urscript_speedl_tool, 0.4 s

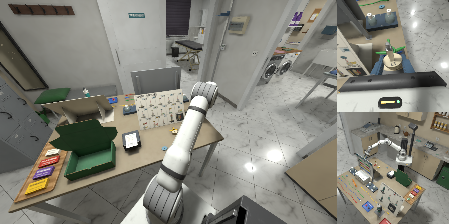R 271 575 834, -19 74 65, 96 0 27, 45. Base. Head -52 39. Camera 743, 0 63 77, 100 0 0

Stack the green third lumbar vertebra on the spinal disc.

speedl(in_tool([0.000, 0.000, 0.000, 0.00, -0.01, 0.00]), a=5)
rq_move(119)
set_base([0.000, 0.000, 0.000])
set_head([0.00, 0.00])
